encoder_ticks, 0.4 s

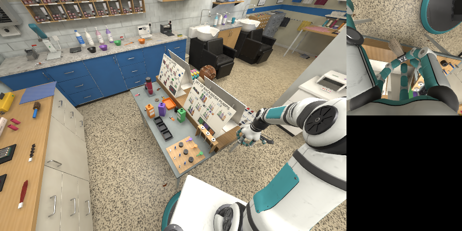R joints 5 23 115 0 42 -110, 534 -45 214, 0 0 -100, -25 97 0, 93, tips 0 -119 127, 16 -3 143, 13 18 147, -14 18 146, -18 -4 144. Torso joints 762. Base. Head 25 50. Camera 14 217 904, 58 27 -77, 42 -91 0
2110,2308,3354,2049,2531,796,93,0,-119,127,16,-3,143,13,18,147,-14,18,146,-18,-4,144,762,0,0,2048,2333,2617

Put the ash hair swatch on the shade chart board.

2109,2303,3359,2049,2529,798,93,0,-119,127,3,-3,136,14,18,147,-14,18,146,-5,-2,137,762,27,-31,2048,2333,2617
